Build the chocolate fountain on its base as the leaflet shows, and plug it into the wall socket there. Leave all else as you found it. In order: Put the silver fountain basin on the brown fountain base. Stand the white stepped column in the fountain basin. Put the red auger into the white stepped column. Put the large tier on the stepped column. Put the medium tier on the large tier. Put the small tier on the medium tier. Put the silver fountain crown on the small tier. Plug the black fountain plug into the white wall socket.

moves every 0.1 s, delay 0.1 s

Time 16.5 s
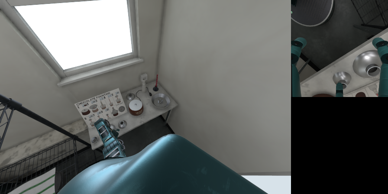C551 R433720311500600500421500561148t500416653i573542653m427542653e458638275 E447551

hold
E509500
E533500
E567500
E600500
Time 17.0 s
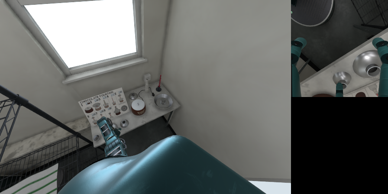C551 R439720316500600500426500567148t500416653i573542653m427542653e461638278 E451551

E624500
E635500
E629500
E609500
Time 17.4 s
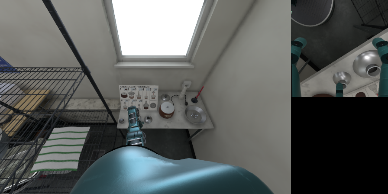C551 R487720334500600500468500595148t500416653i573542653m427542653e488638289 E481551

E575500
hold
hold
hold
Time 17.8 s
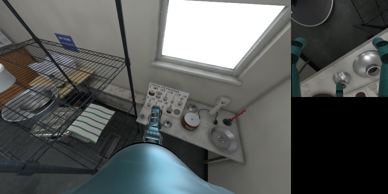C551 R519720332500600500499500600148t500416653i573542653m427542653e506638289 E499551

hold
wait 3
R499500501500498500500t500505500i495497500m505497500
R499500502501496500500t500511500i491495500m509495500
R497500505502492501500t500511500i490494500m510494500
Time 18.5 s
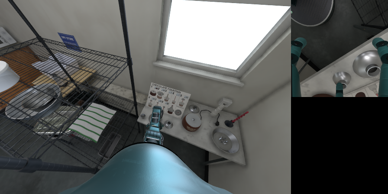C551 R520720331500600500500500600148t500417653i572541653m428541653e506638289 E500551

R496500507502488501500t500509500i491495500m509495500
R495499509503484501500t500506500i491495500m509495500
R494498510503482502500t500505500i491495500m509495500
R493497509503481502500t500506500i491495500m509495500
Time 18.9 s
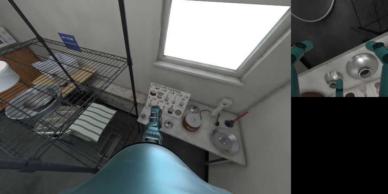C551 R518720334498600503483497598121t500430653i559534653m441534653e505638289 E500551

R493496509504481501500t500507500i491495500m509495500
R492494508503481501500t500508500i490495500m510495500
R492492508503482501500t500508500i490494500m510494500
R492490508503481501500t500508500i490494500m510494500
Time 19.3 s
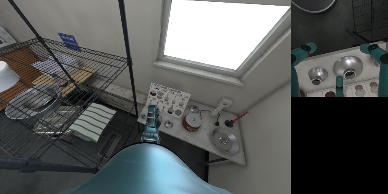C551 R515718338494600507456492590099t500438653i548528653m452528653e502639288 E500551

R491489507502481501500t500508500i496498500m504498500
R490486506502481501500t500508500i496498500m504498500
R490484505502482501500t500508500
R490483504502482501500t500503500i493496499m507496499
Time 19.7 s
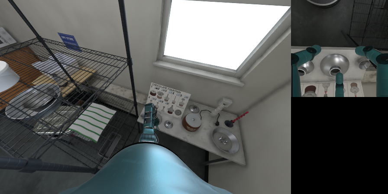C551 R511713342491599508433488573080t500448653i541523653m459523653e500641285 E500551

R489482504502481502500t500515497i479488494m521488494
R489481503502481501500t500502500i499499500m501499500
R488481503502481501500t500501500i506504501m494504501
R488480503502481501500
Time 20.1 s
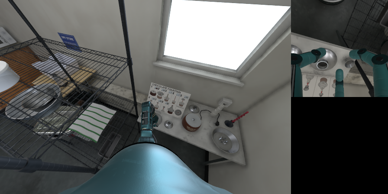C551 R507705343487599508416484552052t500460652i527516650m473516650e498643282 E500551

R488479503502481501500
R489479502502481501500t500499500
R489479502502481501500
R488479503502481501500
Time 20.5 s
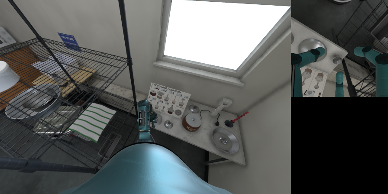C551 R502697344483598506405482525072t500456652i538522653m462522653e496644279 E500551

R488479503501481500500
R488478502502481500500
R488478502502482501500
R489479501502481501500
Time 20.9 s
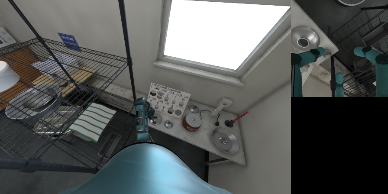C551 R496687345482598504402482497072t500455652i539522653m461522653e494644279 E500551

R489479502502481501500
R489481501502483501500
R491483501501486500500
R494488501501490500500
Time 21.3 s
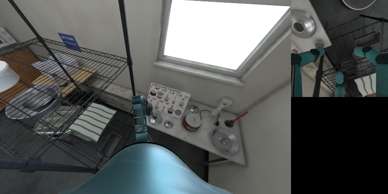C551 R492678346480598502406481470072t500455652i539522653m461522653e493644279 E500551

R496493501501494501500
R498497500
hold
hold
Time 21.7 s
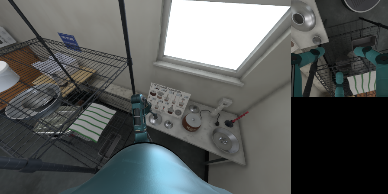C551 R490675346479598501410481461072t500455652i539522653m461522653e493644280 E500551

hold
B501500497
B503500491
B505500483
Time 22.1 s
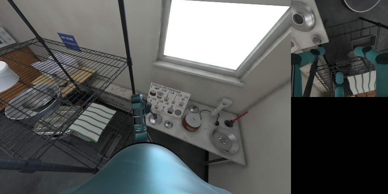C551 R490675346479598501410481461072t500455652i539522653m461522653e493644280 E500551

B506500476
B508500469
R501500501 B510500463
B512500457
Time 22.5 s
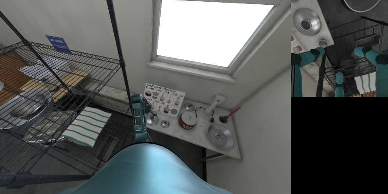C551 R490675346479598501410481461072t500455652i539522653m461522653e492644279 E500551

B514499451
B515499445
B516499441
R501500500 B518499436
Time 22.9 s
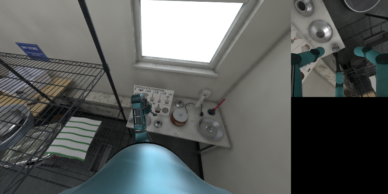C551 R490675346479598501410481461072t500455652i539522653m461522653e492643279 E500551

B520499431
R501500500 B520499427
B521498424
R501500500 B522498421
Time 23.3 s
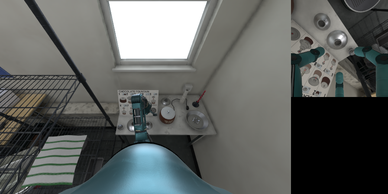C551 R490675346479598501410481461072t500455652i539522653m461522653e492643278 E500551

B523498420
B523498417
B524498415
B524498414
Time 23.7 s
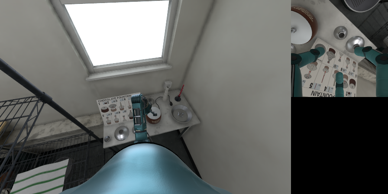C551 R490675346479598501410481461072t500455652i539522653m461522653e491643278 E500551

B524498415
B523498415
B523498415
B523498417
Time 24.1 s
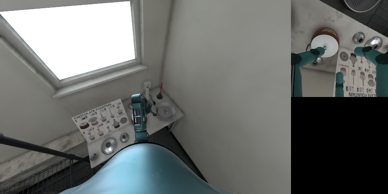C551 R490675346479598500410481461072t500455652i539522653m461522653e491643278 E500551

B523498419
B522498422
B522498424
B521498427
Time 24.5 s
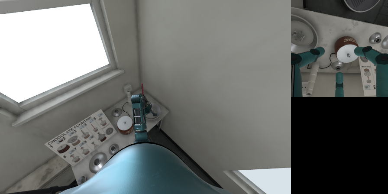C551 R490675346479598500410481461072t500455652i539522653m461522653e492643278 E500551

B519498432
B517498436
B516498442
B515499447
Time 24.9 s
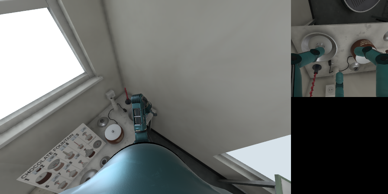C551 R490675346479598500410481461072t500455652i539522653m461522653e492643278 E500551

B514499452
R499500500 B512499457
B510499463
B508499470
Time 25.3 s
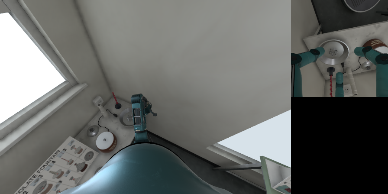C551 R490675346479598500410481461072t500455652i539522653m461522653e492643279 E500551

B506499476
B504499483
R499500499 B503499489
hold
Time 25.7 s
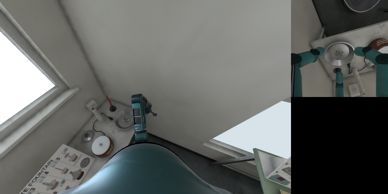C551 R490675346479598501410481461072t500455652i539522653m461522653e493643279 E500551

R499500500
hold
hold
B500500500
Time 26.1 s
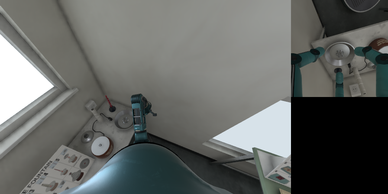C551 R490675346479598501410481461072t500455652i539522653m461522653e493643280 E500551

R500502500
R500507500e500507500
R500514500e500515500
R500520500e500520500
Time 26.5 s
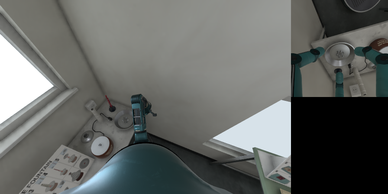C551 R490675346479598501410481461072t500455652i539522653m461522653e493643279 E500551

R500524500e500521499
R500526500e500522498
R500523500e500522499
R500522500e500522500
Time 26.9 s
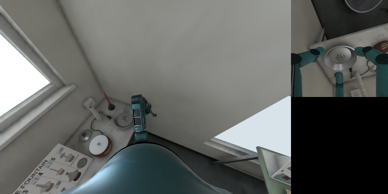C551 R490677346479598500410481461072t500455652i539522653m461522653e493643279 E500551

R500521500e500522500
R500521500e500521500
R500520500e500521500
R500520500e500521501
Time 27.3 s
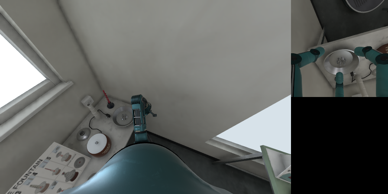C551 R490677346479598501410481461072t500455652i539522653m461522653e493643279 E500551

R500521500e500521500
R500520501e500520501
R500520500e500520500
R500520500e500520500
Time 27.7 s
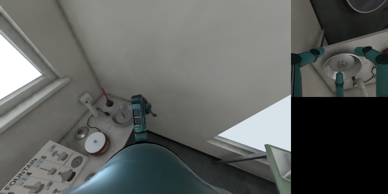C551 R490677346479598501410481461072t500455652i539522653m461522653e493643279 E500551

R500519500e500520500
R500515500e500520502
R500509500e500515503
R500503500
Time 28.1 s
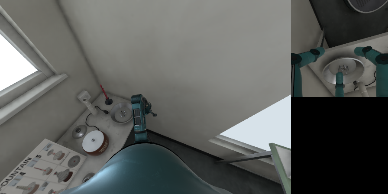C551 R490675346479598501410481461072t500455652i539522653m461522653e493643279 E500551

hold
hold
hold
R497501502500498500500
R492501504500496499500
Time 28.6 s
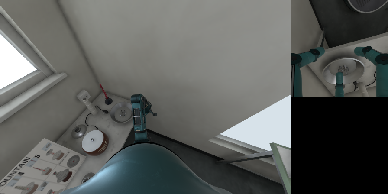C551 R490674346479598501410481461072t500455652i539522653m461522653e493643280 E500551

R483501508501492498500
R476502512501489497500
R469503516502486496500
R464503518502483496500
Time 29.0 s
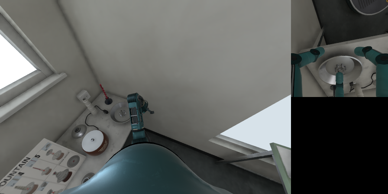C551 R483675349482598499414484451072t500455652i539522653m461522653e490642282 E500551

R462503519502482496500
R462503519502482496500
R462503518502482496500
R463502518502482496500
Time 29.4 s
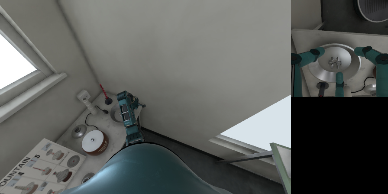C551 R468677357489599497429490430073t500455652i539522653m461522653e482638287 E500551

R463502518503482496500
R464502517503483496500
R467502514502485496500
R472502512502487497500
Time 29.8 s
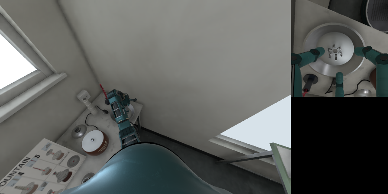C551 R452678365496600498449496414073t500455652i539522653m461522653e474633293 E500551

R481501508502491498500
R489501505501495499500
R496500503
R499500501500499501500
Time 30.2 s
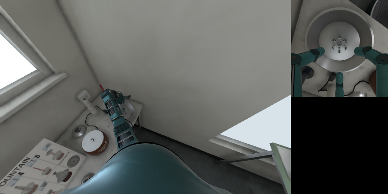C551 R443678369501600499462500408073t500455652i539522653m461522653e469628296 E500551

hold
hold
R500503500
R500508500
